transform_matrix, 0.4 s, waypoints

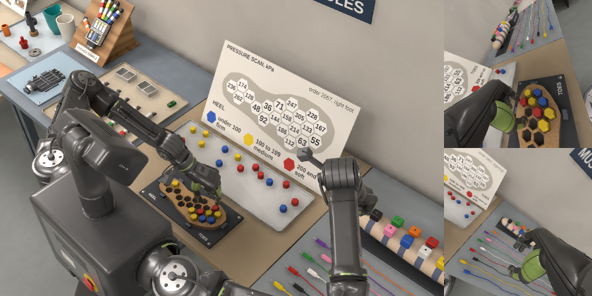R 424 -332 359, -18 3 -98, 98 -2 -18, 38, tips 15 21 124, 24 73 125, 6 73 125, -10 40 66, -21 39 59. L 414 116 51, -1 -1 -100, -53 85 0, 21, tips 15 -23 125, 15 -75 127, 7 -43 74, -10 -40 66, -21 -39 59. Base. Camera -285 -708 1373, 48 51 -71, 70 -71 -4
right matrix: 0.026 0.983 -0.184 0.424 0.999 -0.021 0.029 -0.332 0.025 -0.185 -0.982 0.359; gripper: 0.038; thumb: 0.015 0.021 0.124; index: 0.024 0.073 0.125; middle: 0.006 0.073 0.125; ring: -0.010 0.040 0.066; little: -0.021 0.039 0.059
left matrix: -0.851 -0.525 -0.008 0.414 -0.525 0.851 -0.008 0.116 0.011 -0.002 -1.000 0.051; gripper: 0.021; thumb: 0.015 -0.023 0.125; index: 0.015 -0.075 0.127; middle: 0.007 -0.043 0.074; ring: -0.010 -0.040 0.066; little: -0.021 -0.039 0.059
base: 0.000 0.000 0.000

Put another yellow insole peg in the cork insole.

right matrix: 0.026 0.983 -0.182 0.424 0.999 -0.021 0.030 -0.332 0.026 -0.183 -0.983 0.359; index: 0.023 0.074 0.125; ring: -0.010 0.040 0.065
left matrix: -0.585 -0.811 -0.005 0.553 -0.811 0.585 0.000 0.167 0.003 0.004 -1.000 0.057; gripper: 0.019; index: 0.015 -0.070 0.125; middle: 0.007 -0.044 0.073; ring: -0.010 -0.041 0.066
